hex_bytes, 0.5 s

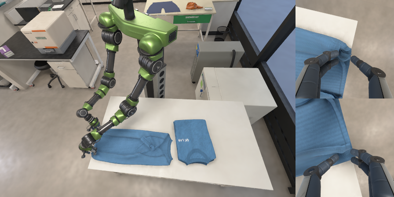R -529 1100 429, -4 99 -16, -96 1 28, 28, tips 0 -23 146, 12 22 147, -12 22 147. L -547 1101 236, 0 99 -17, -100 0 -1, 28, tips 0 23 146, 12 -23 147, -12 -22 146. Base. Camera 1960, -6 83 56, 100 8 0

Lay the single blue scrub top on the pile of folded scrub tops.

7FB80080F80B80D7E9C6380080080080080080080080080080180981280E8107FCC5F800800800800800800800800800800800800
